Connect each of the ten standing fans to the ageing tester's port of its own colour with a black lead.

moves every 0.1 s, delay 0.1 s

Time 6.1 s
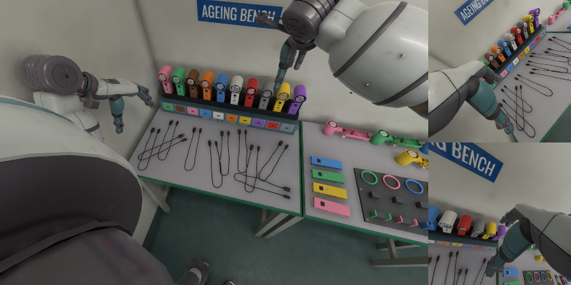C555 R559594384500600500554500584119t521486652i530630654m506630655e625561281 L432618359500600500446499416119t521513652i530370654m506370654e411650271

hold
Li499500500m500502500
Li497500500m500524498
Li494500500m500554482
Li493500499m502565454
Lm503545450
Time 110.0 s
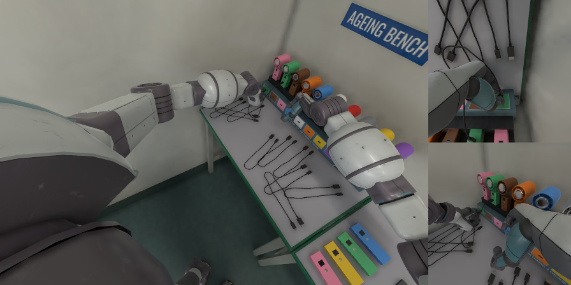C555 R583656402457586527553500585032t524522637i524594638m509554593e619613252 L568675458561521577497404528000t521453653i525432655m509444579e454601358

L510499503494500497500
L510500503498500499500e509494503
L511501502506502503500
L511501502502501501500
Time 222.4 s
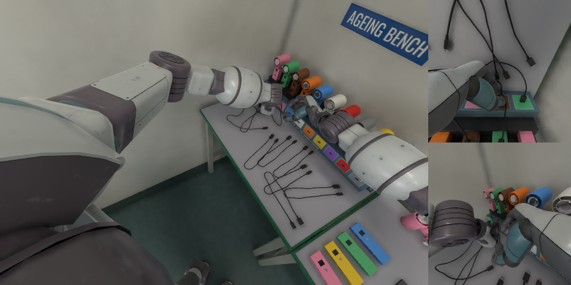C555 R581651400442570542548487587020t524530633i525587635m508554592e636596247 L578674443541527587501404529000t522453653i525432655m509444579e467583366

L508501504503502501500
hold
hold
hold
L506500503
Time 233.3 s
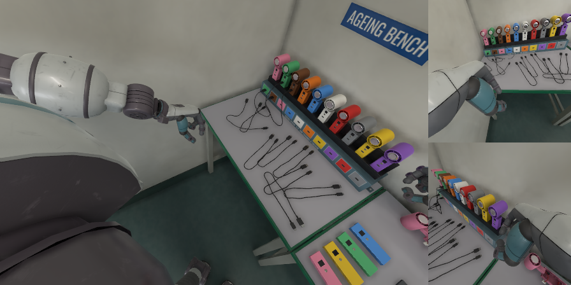C555 R647636304466590526561500580005t524540633i526577636m508554593e654552159 L483644358528594479436502423011t521464654i523420655m509446593e354540323

R499500500
hold
hold
R491501508500498499500t500497500i500503500 L497507509
R481502518500495498500t500495500i499505500e505505518 L494516520
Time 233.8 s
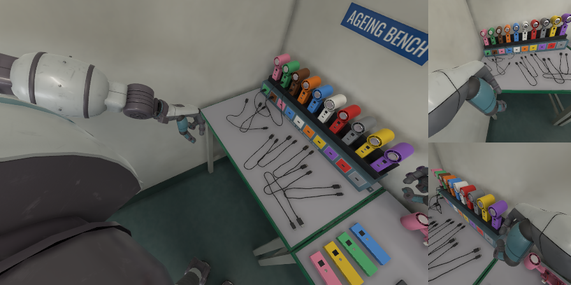C555 R646637304466591526561500580005t524540633i526577636m508554593e654552160 L484644359528594479436502423011t521464654i523420655m509446593e354540323

R470503530500493497500e508509529 L491526531
R464503537500491496500 L490530537
R456505543500489495500 L489531537
R452504546501488494500 L490525533
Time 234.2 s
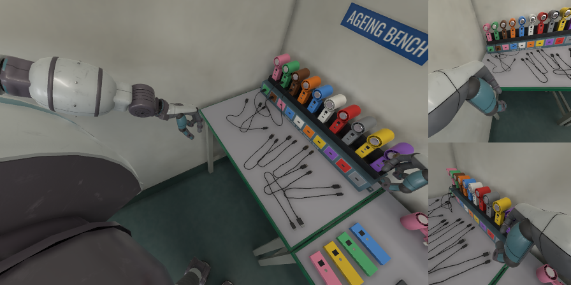C556 R631638318468592521549497587012t524535633i526582636m508554593e658558174 L479656372528594478436501423011t521464654i523420655m509446593e357547327

R450504547501487494500e504518556 L492519524
R450505547501487494500e502516558 L495513516
R451503548501488494500e499515560 L497506509
R450507547500488495500e496517561
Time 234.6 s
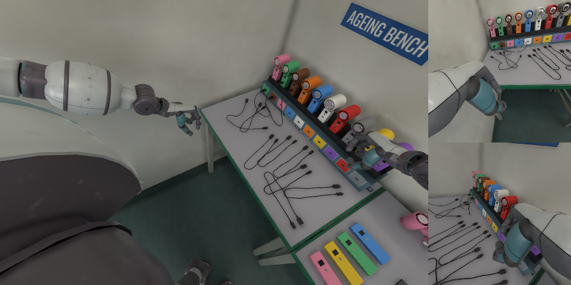C555 R611640338473595517533493594013t524535633i526582636m508554593e659566199 L477663380528594479436501423011t521464654i523420655m509446593e359551329

R450505548501488495500e493515562
R450506547501487494500e489513563
R450506547501487494500e486511563
R450507547501487494500e482508563
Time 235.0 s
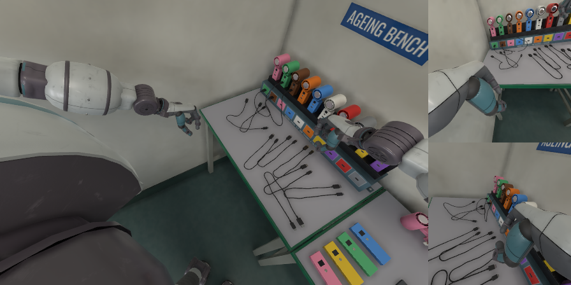C555 R591643357477597513514490598013t524535633i526582636m508554593e654571224 L477662380527594479436502423011t521464654i523420655m509446593e359550329

R450508547501488495500e479507563
R450508547501488495500e475505563
R450509547501488494500e472504562 L500500500
R450509547501488494500e468502561
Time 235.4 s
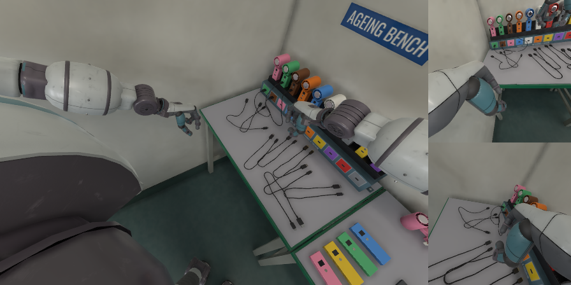C555 R570646376483598510496489599013t524535633i526582636m508554593e644572250 L477662380527594479436502423011t521464654i523420655m509446593e359550329

R450510546501488494500e464500559
R451511546501488495500e460499557
R451513546501488495500e457499555
R451516546501488495500e453501553
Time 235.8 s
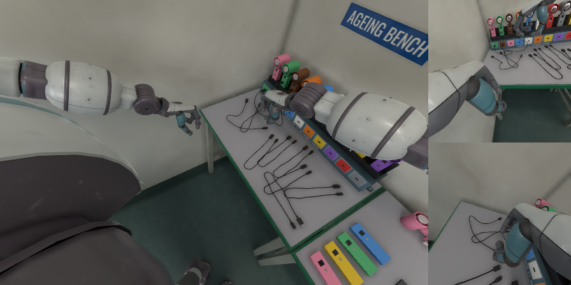C555 R550651395489599508478490597013t524535633i526582636m508554593e628572274 L477662380527594479436502423011t521464654i523420655m509446593e359550329

R452519544501488494500e449503550
R456520542502489495500e447504544
R464523534502491496500
R474524525501493497500
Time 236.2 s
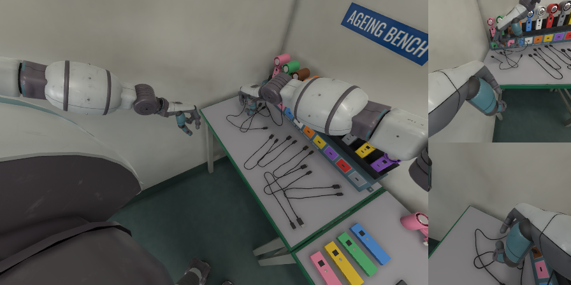C556 R532659411495600507462491592013t524535633i526582636m508554593e607573292 L477662380528594479436502423011t521464654i523420655m509446593e359550329

R485523514501496498500
R494517508
R499510502501500500500
hold
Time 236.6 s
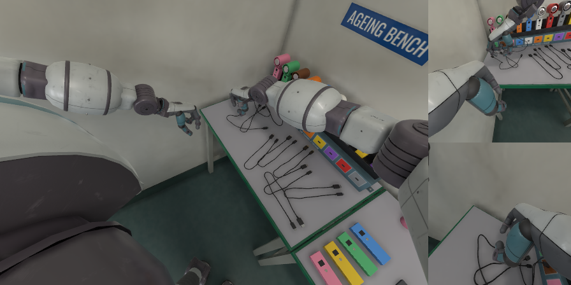C555 R528666415496600508458491591013t524535633i526582636m508554593e599577296 L477662380527594479436502423011t521464654i523420655m509446593e359550329

R500500500
hold
hold
hold
R497515495
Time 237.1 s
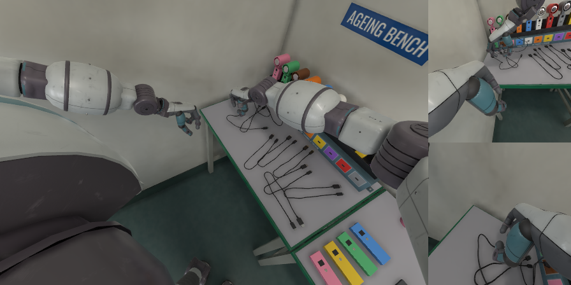C555 R528667415496600508458491591013t524535633i526582636m508554593e599577296 L477662380528594479436502423011t521464654i523420655m509446593e359550329

R493529491e494514498
R493532491
R497518498
R501507500
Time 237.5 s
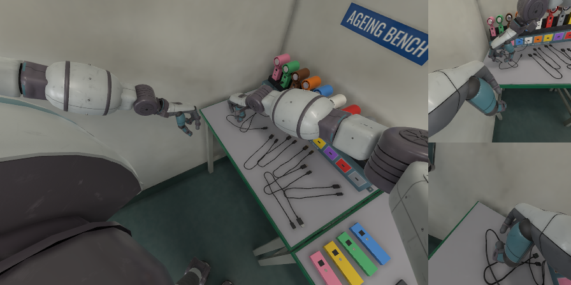C555 R526676413496600508458491590013t524535633i526582636m508554593e596582295 L477662380527594479436502423011t521464654i523420655m509446593e359550329

hold
hold
Rt500502500i500498500
Rt500505500i501494500
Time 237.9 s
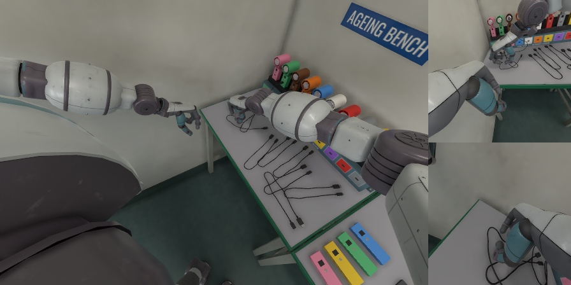C555 R526677413496600508458491591013t524535633i526582636m508554593e596583295 L477662380528594479436502423011t521464654i523420655m509446593e359550329

hold
Ri501494500
Ri501494500
Rt500501500i501494500
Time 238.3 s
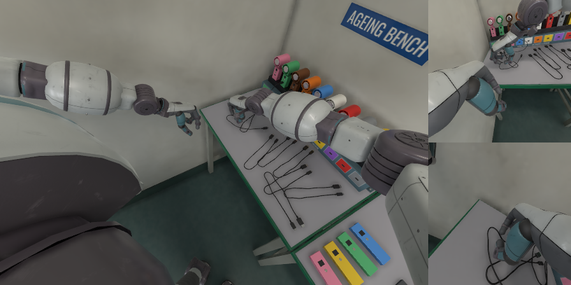C555 R526677413496600508458491591004t524540633i527575636m508554593e596583295 L477662380528594479436502423011t521464654i523420655m509446593e359550329

Rt500503500i501494500
Rt500504500i500494500
Rt500505500
Rt500505500i500496499
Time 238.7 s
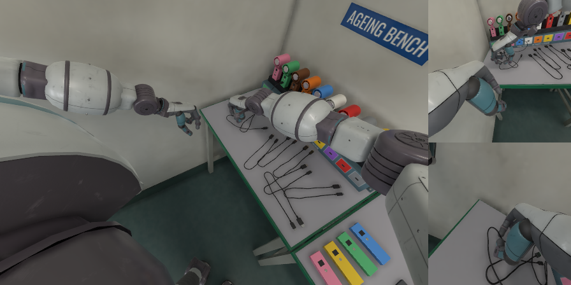C555 R526677413496600508458491591000t524543634i528567636m508554593e596583295 L477662380528594479436502423011t521464654i523420655m509446593e359550329

Rt500505499i501495498
Rt500505499
Rt500501499i500499499
Rt500504497i501495497m500500499
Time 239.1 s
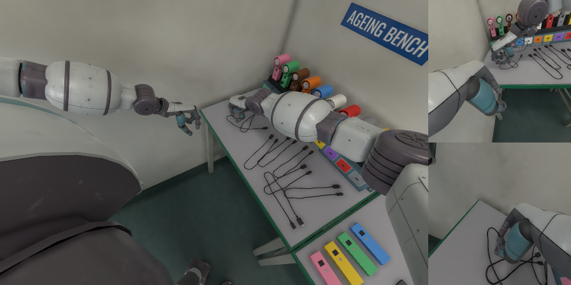C555 R526677413496600508458491591000t524546634i528566636m508554593e596583295 L477662380528594479436502423011t521464654i523420655m509446593e359550329

Rt501508496i502492495m500499496
Rt501510495i502490494
R500497500m500500496
R500495500m500500496
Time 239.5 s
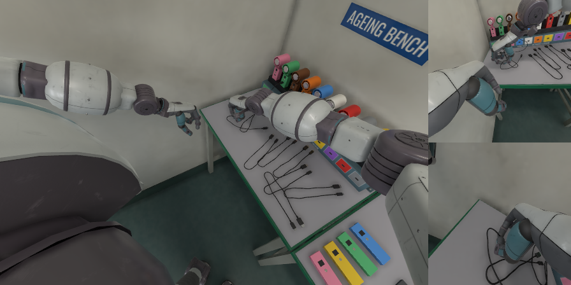C555 R526677413496600508458491591000t525547633i528565635m508554589e597583295 L477662380528594479436502423011t521464654i523420655m509446593e359550329

R500495500m500500496
R500498500m500500496
R501499500m500500496
R502495499500503502500m500500496
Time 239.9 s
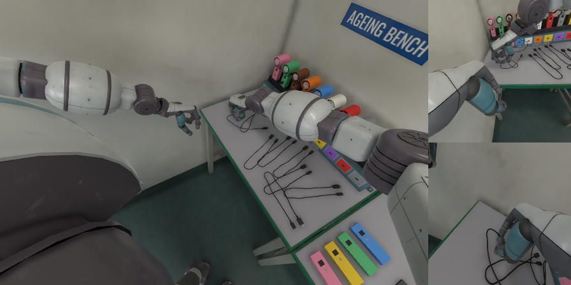C555 R526675413496600508458491591000t525547633i528565635m509554583e597582295 L477662380528594479436502423011t521464654i523420655m509446593e359550329

R504478495500508506500m500500497
R507461491500514511500m500501497
R511452487501520516500
R512457483501524520500m500502499e535519464 L502500500
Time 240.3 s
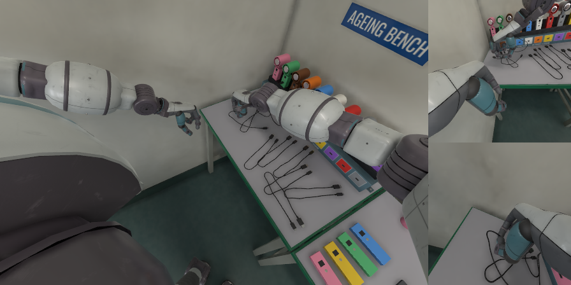C556 R528662410484598510477486596000t525547633i528565635m509555579e607583288 L477662380528594479436502423011t521464654i523420655m509446593e359550329

R513464481501526521500e529530460 L509500505500499500500
R513468482501527521500e521536459 L518499513500498500500
R513472482501528521500e513540459 L527498521500496500500e516516515
R513473482501527521500e507540461 L535498525500495500500
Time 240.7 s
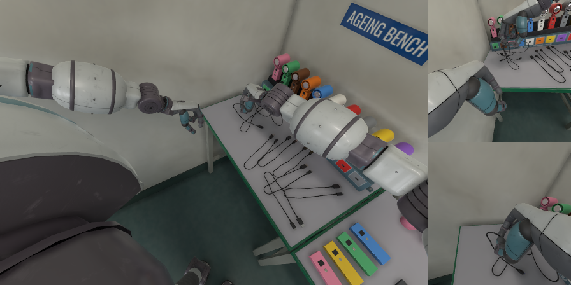C555 R532648403462590522518484597000t525547633i528565635m509556579e617596272 L483662385528594479438501422011t521464654i523420655m509446593e362555333

R512468481501527521500e502537464 L542497530500495500500
R511461481501527521500e498533469 L546497532500494500500
R510453483501524519500e497523478 L546497534501494500500
R508449486501520516500e497513488 L545497533501494500500
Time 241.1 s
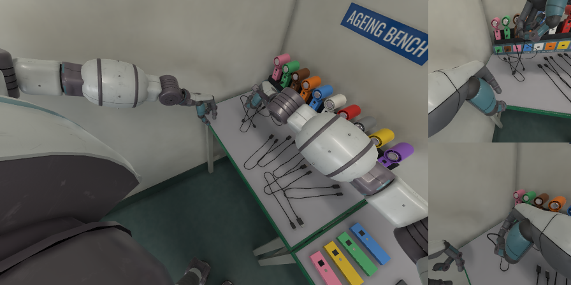C555 R537631396449577539555494583000t525547633i528565635m509556579e617609260 L501661398530594481444501417011t521464654i523420655m509446593e374565342

R505452491501514510500e499502498 L539498528501495500500
R501461495500508506500e500496505 L531498523501496500500
R499471498e501493507 L522499516501497501500
R499480499500501501500e502494506 L514499510501497500500
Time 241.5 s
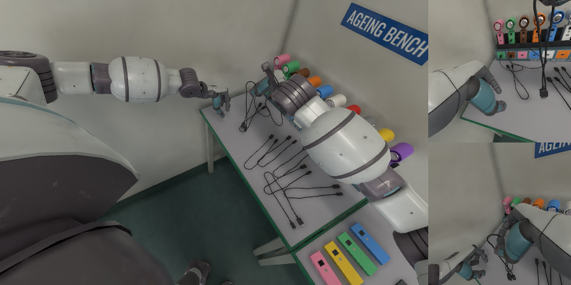C556 R539614394447571547567500575000t525547633i528565635m509556579e617608260 L514660407530594483449501414011t521464654i523420655m509446593e385573348

R499490500 L507499505501498500500
hold
L501499501
hold
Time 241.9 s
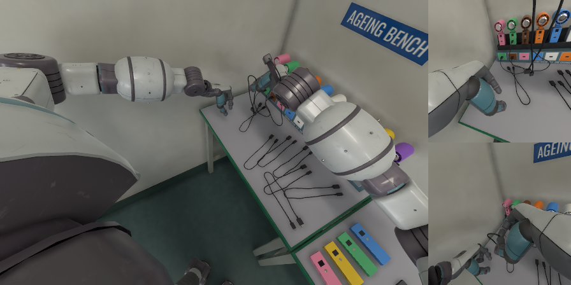C555 R538611394447571547567500575000t525547633i528565635m509556579e618607261 L516660409531594484450502413011t521464654i523420655m509446593e387574349

hold
hold
hold
hold
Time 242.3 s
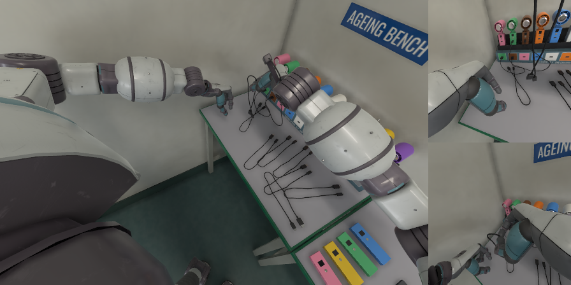C555 R538612394447571547567500575000t525547633i528565635m509556579e618607261 L516660409531594484450502413011t521464654i523420655m509446593e387574349

hold
hold
hold
hold
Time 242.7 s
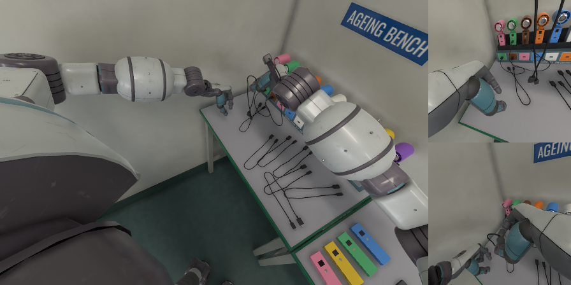C555 R538612394447571547567500575000t525547633i528565635m509556579e618607261 L516660409531594484450502413011t521464654i523420655m509446593e387574349

hold
hold
hold
hold
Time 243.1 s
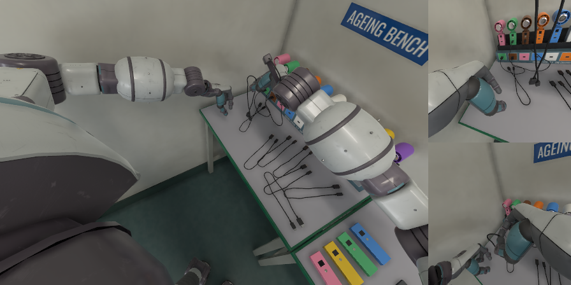C555 R538612394447571547567500575000t525547633i528565635m509556579e618607261 L516660409531594484450502413011t521464654i523420655m509446593e387574349

hold
hold
hold
hold
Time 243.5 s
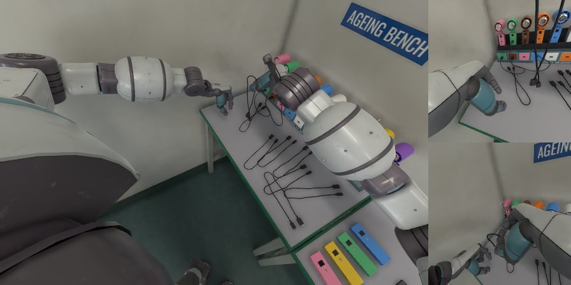C555 R538612394447571547567500575000t525547633i528565635m509556579e618607261 L516660409531594484450502413011t521464654i523420655m509446593e387574349

hold
hold
hold
hold
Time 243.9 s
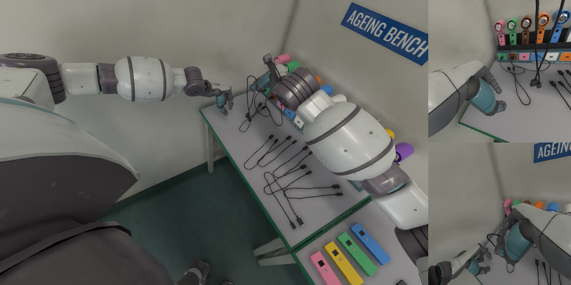C555 R538612394447571547567500575000t525547633i528565635m509556579e618607261 L516660409531594484450502413011t521464654i523420655m509446593e387574349

hold
R501500502497500497500
R502499505494500494500
R503497509491500490500
